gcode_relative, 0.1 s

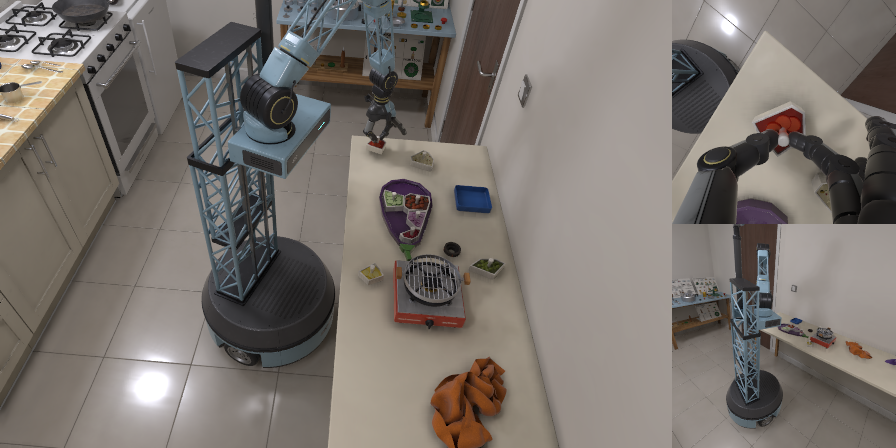R 292 477 77, 3 4 -100, 59 80 5, 9, tips 0 -18 174, 30 110 168, 0 14 176, -30 110 168. Base. Camera 732 -1133 1278, -24 65 -72, 92 40 5

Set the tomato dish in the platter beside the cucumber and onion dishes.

G91 G1 X9.7 Y-17.3 Z7.7 A0.0 B0.0 C-2.5 S0.0
M100 (index) 0.0 -2.2 1.5
M100 (ring) 0.0 -1.2 0.6
